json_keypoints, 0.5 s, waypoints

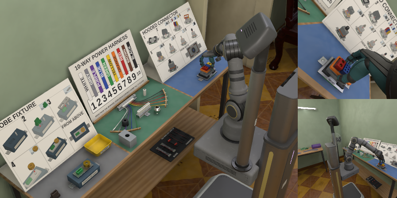R 407 -271 55, 1 -1 -100, 100 1 1, 42, tips 13 11 105, 18 65 105, 3 65 105. Base. Camera -544 1335 1372, 50 -58 -64, -77 -63 -2
{"arm": {"points": [405.6, -269.5, 175.0, 376.1, -271.0, 54.6, 437.7, -270.2, 55.3], "thumb": [12.6, 10.8, 104.6], "index": [18.1, 64.8, 105.5], "middle": [3.3, 65.2, 105.4]}, "base": [0.0, 0.0, 0.000]}

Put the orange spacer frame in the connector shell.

{"arm": {"points": [404.0, -270.9, 167.0, 381.7, -272.2, 46.7, 429.0, -271.5, 47.2], "thumb": [13.4, 21.8, 103.3], "index": [17.8, 57.5, 104.5], "middle": [3.4, 61.4, 104.7]}, "base": [0.2, -0.6, 0.000]}
